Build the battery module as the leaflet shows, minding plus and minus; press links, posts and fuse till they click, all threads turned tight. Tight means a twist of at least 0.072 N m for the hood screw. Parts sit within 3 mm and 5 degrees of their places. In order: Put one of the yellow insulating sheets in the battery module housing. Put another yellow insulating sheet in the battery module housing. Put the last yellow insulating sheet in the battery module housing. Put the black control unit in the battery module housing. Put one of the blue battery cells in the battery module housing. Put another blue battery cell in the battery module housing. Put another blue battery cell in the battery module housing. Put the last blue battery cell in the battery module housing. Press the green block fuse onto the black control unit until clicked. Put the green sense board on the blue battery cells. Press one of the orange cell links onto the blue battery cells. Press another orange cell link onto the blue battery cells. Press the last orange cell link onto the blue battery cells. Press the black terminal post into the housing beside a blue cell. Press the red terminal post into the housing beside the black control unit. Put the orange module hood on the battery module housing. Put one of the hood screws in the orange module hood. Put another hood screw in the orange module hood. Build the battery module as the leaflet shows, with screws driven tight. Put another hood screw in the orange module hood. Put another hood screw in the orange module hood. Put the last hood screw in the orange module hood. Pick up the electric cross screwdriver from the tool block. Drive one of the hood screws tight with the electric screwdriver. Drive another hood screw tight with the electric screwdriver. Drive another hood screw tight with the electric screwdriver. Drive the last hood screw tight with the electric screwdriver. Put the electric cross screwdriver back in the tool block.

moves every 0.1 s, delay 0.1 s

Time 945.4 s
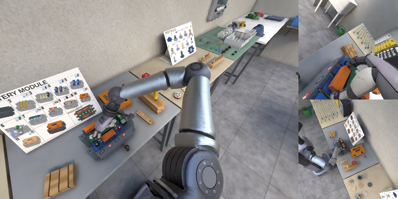C548 R456624313499600502427500432067t512500605i520579605m505579605r492534555e542560333 E452549

R516486494500493499500t501520499i499490501m500490500r500500498
R520496493500492499500t500501500i500499500m500499500r500500501
R521503492499492500500t501510499i500493499m500492499r500500499
R521508492499492500500t500495500i501500499m500498500r500500501
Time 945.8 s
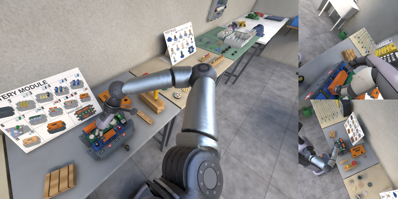C548 R460618312499600501431501427045t513514605i519572606m505571605r492534554e547561331 E452549

R521512492499491500500t500501500i500497500m500495501r500500501
R521518493500491499500t500503499i500497500m500498500r500500501
R521524493500491499500t501515498i499492500m500493499r500500499
R520536493500492499500t500502500i500495500m500496500r500501500
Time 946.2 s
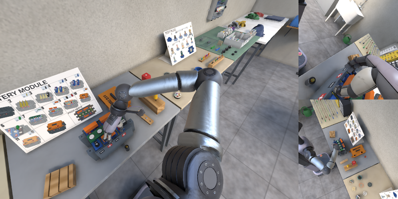C548 R468622310499600500439500421044t513512605i520569605m505568605r492534555e552564330 E452549

R517544494499493500500t500504500m500497500
R512546495500495500500t499494501i501499500r500500501
R507540497500497500500i500499500
R502526498
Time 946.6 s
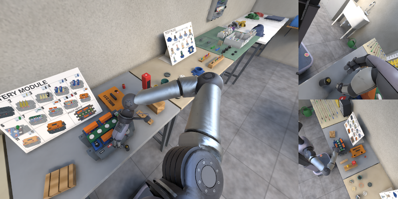C548 R474636308500600500446500416033t513518604i520564605m505563605r492534555e554568330 E452549

R500513499
hold
hold
hold
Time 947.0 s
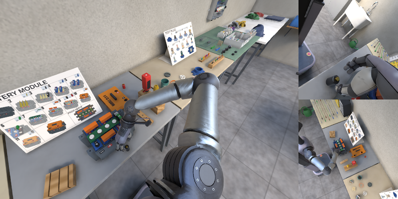C548 R475642308500600500447500415036t513515605i520564605m505563605r492534556e552569331 E452549

R499510499
R499521499
R499529499
R498528499
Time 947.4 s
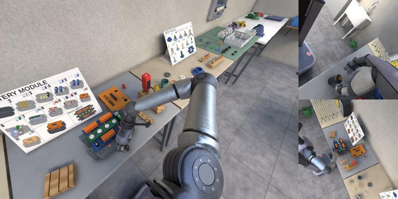C548 R474647308500600500447500415036t513515605i520564605m505563605r492534556e551569331 E452549

R498519499
hold
hold
Rt500505500i500496500m500496500
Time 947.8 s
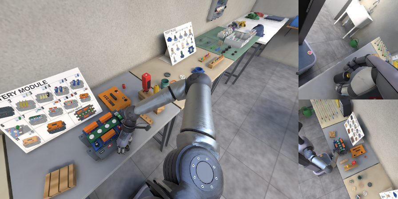C548 R474653307500600500447500415036t513515605i520564605m505563605r492534556e547570333 E452549

Rt500506500i500495500
Ri500495500m500496500
Rt500505500i500495500m500496500
Rt500505500i500495500m500496500
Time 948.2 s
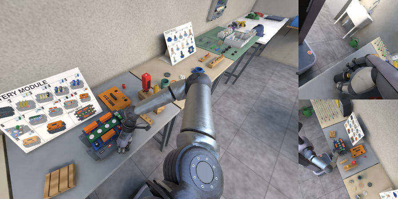C548 R474653307500600500447500415026t513520605i520559605m505559605r492534556e547570333 E452549

Rt500505500i500495500m500496500
Rt500505500i500495500m500496500
Rt500500499i500499500m500496501
Rm500496500
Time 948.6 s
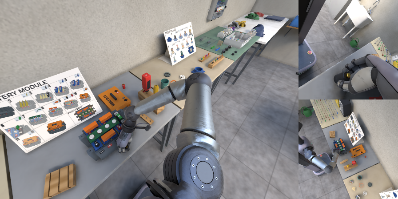C548 R474653307500600500447500415018t513524605i520554606m505555605r492534556e547570333 E452549

R500500499m500495500
Rt500505499i500497499m500499499
Rt501511498i500495499m500498499r500500498
Rt501515497i499493498m500497498
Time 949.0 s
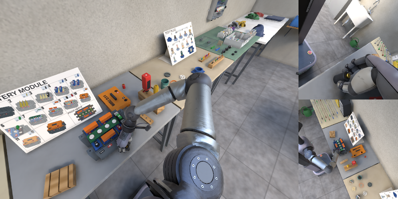C548 R474653307500600500447500415018t513522604i520554605m505552606r492534556e547570333 E452549

Rt501511498i499495499r500500497
Rt501509498
Ri499494498r500500498
Rr500500498
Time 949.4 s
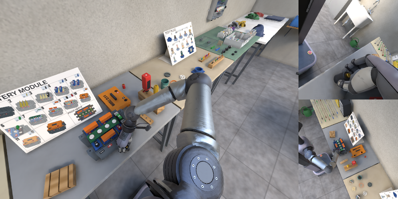C548 R474653307500600500447500415016t513525605i520554606m506553605r492534553e547570333 E452549

hold
Rr500500498
R499491499
R499477499r500500498
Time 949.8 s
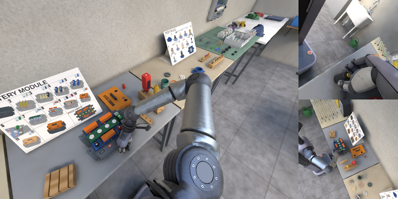C548 R474653307500600500447500415016t513525605i520553605m506553605r492534550e547570333 E452549

R497457499500499500500e515494494
R494440498500497500500e513491494
R487430497500493500500r500501498e504485497
R478427496500489499500t501510497e486476502
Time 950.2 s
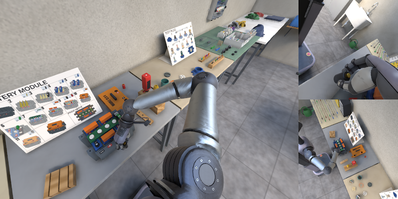C548 R473639307500600500448500414016t513525605i520553605m506553605r492534549e551569331 E452549

R467432495500483499500t501512496i499493498m499495498e463470507
R453439493500476499500t501513496r500501499
R444458491500471500500
R438482490500469500500r500501500
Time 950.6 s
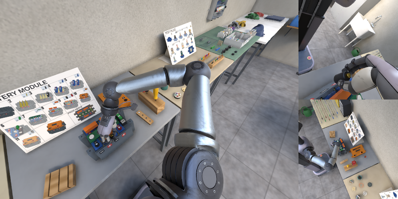C548 R461616306500600500467500405015t512525604i520553605m505553605r492535547e541559333 E452549

R447505490499474501500
R465522493499483501500
R484524496
R496516498500497501500
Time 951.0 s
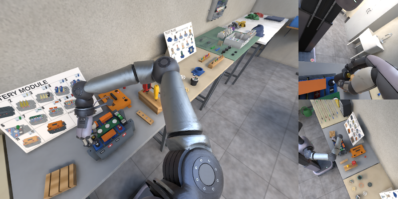C548 R446618304500600499495499400015t512525604i520553605m505553605r492536547e517555333 E452549

R500507499t502510497
R500501499501500500500t502508498i499494499m500496499
hold
Rt501509498
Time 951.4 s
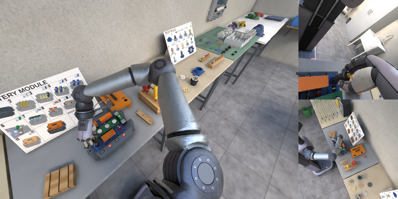C548 R445621304500600500496500400016t513525604i520553606m505553605r492536547e513557333 E452549

Ri499494498
R500501498
R499502498
R498503497
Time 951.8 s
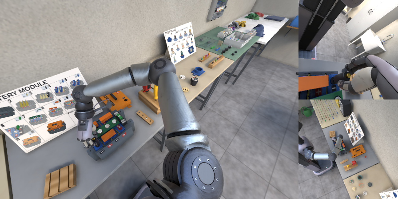C548 R445620304500600500496500400016t512524605i520553605m505552605r492536547e513557333 E452549

R497503498
R498504498
R499504498
R500505498
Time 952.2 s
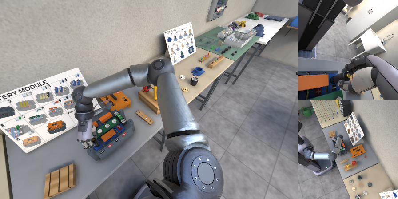C548 R444622303500600500496500400016t512524605i520553605m505552605r492536547e512557333 E452549

R500505498
R500505499
R500505499
R500505499
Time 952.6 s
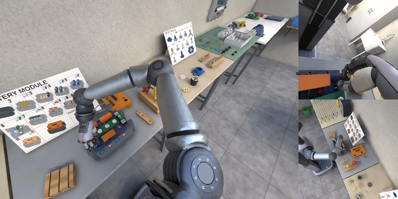C548 R444624303500600500496500400016t512524605i520553605m505552605r492536547e512558333 E452549

R500504499
R500503499
hold
Rt502511497i499494498m500496498
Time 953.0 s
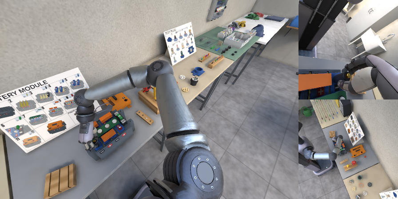C548 R444625303500600500496500400016t512525604i520553605m505552605r492536547e512559333 E452549

Rt502512497i499493498
Rt502513497m500495498
Rt502513496
R500501499t503519493i498489496m500492496
R500503499t504523491i498487495m500490495
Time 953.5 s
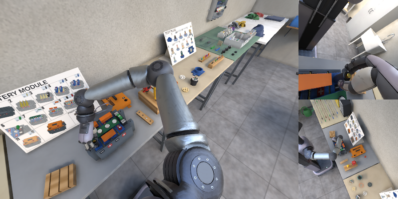C548 R444625303500600500496500400015t512525605i520553605m505552605r492536547e512559333 E452549

R500504499t504523491i498486495m500489495
R500505499
R500506499
R500508500
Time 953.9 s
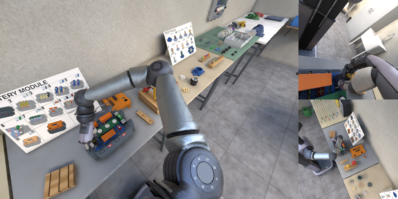C548 R444626303500600500496500400014t512526604i521552605m505552605r492536547e511559333 E452549

R500509500
R500510500
R500511500
R500512500t503524491i497488496
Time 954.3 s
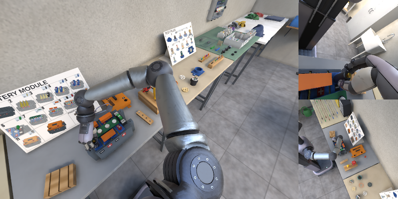C548 R444626303499600500496500400014t512526604i521552605m505552604r492536547e511559334 E452549

R501514500
R500500500
hold
R499498500
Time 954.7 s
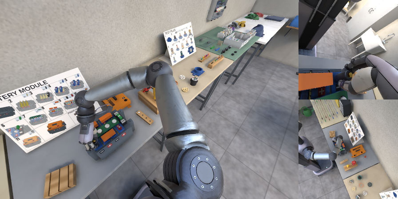C548 R444627303499600500496500400013t512526604i521552605m505551604r492536547e511559334 E452549

hold
hold
hold
R501499499t502512497i498493498m500494498
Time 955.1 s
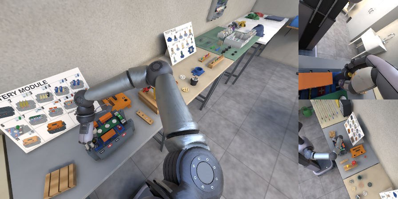C548 R444626303500600500496500400014t512526604i521553605m505552605r492536547e511559333 E452549

Rt500499500i500499500m500499500
Rt500499500i500502500m500502500
Rt500498500i500503500m500503500
R500500499t500497500i500504500m500504500
